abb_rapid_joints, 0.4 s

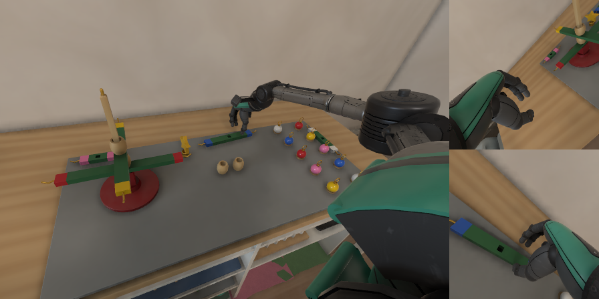R joints 85 72 -93 67 86 -38 10, 583 -557 59, -1 1 -100, 98 -21 -1, 42, tips 15 18 125, 24 76 125, 6 76 125, -10 40 66, -21 39 59. L joints 93 62 -62 109 86 -76 14, 524 200 308, 1 -1 -100, -85 52 -1, 26, tips 15 -27 124, 24 -67 125, 6 -68 125, -10 -40 66, -22 -39 60. Torso joints 219. Base. Head -40 34. Camera 135 -57 517, 54 -53 -65, -64 -77 10
T_ROB_R: MoveAbsJ [85.0,72.0,-92.6,66.6,86.1,-37.9,10.5], vmax, fine, tool0;
T_ROB_R: g_MoveTo 42.3;
T_ROB_R: Set_thumb [15.0,18.3,124.7];
T_ROB_R: Set_index [24.0,75.5,125.4];
T_ROB_R: Set_middle [6.5,75.6,125.4];
T_ROB_R: Set_ring [-10.0,40.2,66.1];
T_ROB_R: Set_little [-21.2,38.9,59.3];
T_ROB_L: MoveAbsJ [93.1,62.3,-61.7,108.6,85.7,-76.5,14.4], vmax, fine, tool0;
T_ROB_L: g_MoveTo 25.6;
T_ROB_L: Set_thumb [15.2,-26.8,124.0];
T_ROB_L: Set_index [23.7,-67.0,125.3];
T_ROB_L: Set_middle [6.0,-67.7,125.4];
T_ROB_L: Set_ring [-9.8,-40.4,65.7];
T_ROB_L: Set_little [-21.5,-38.6,59.8];
Set_torso [219.1];
Set_base [0.0,0.0,0.0];
Set_head [-40.0,34.3];

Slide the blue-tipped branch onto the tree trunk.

T_ROB_R: MoveAbsJ [81.1,69.9,-92.8,63.8,87.3,-33.8,9.8], vmax, fine, tool0;
T_ROB_R: g_MoveTo 28.9;
T_ROB_R: Set_thumb [15.1,25.9,124.8];
T_ROB_R: Set_index [23.9,68.8,125.4];
T_ROB_R: Set_middle [6.5,68.9,125.4];
T_ROB_R: Set_ring [-10.0,40.2,65.8];
T_ROB_R: Set_little [-20.9,39.0,59.0];
T_ROB_L: g_MoveTo 25.7;
T_ROB_L: Set_thumb [15.6,-25.9,124.5];
T_ROB_L: Set_index [23.7,-67.3,125.8];
T_ROB_L: Set_ring [-9.9,-40.5,65.5];
T_ROB_L: Set_little [-21.3,-38.6,59.9];
Set_base [0.1,-0.1,0.0];
Set_head [-40.0,34.2];
